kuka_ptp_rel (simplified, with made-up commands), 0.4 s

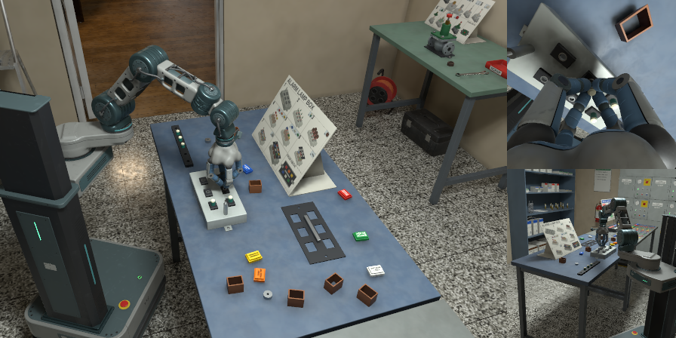R joints 63 39 35 84 0 61 46, 36 -585 84, 0 0 -100, -85 -53 0, 10, tips 0 -14 157, 15 0 157, 0 15 158, -15 0 157. Torso joints 594. Base. Camera -1126 -929 1045, 78 17 -60, 23 -97 3

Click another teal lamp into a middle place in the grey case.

PTP_REL {A1 -0.34, A2 0.32, A3 0.21, A4 0.76, A5 0.02, A6 -0.96, A7 0.01}
GRIP(0.0)
SET_ring({ring_x -0.2, ring_y 0.0, ring_z 0.9})
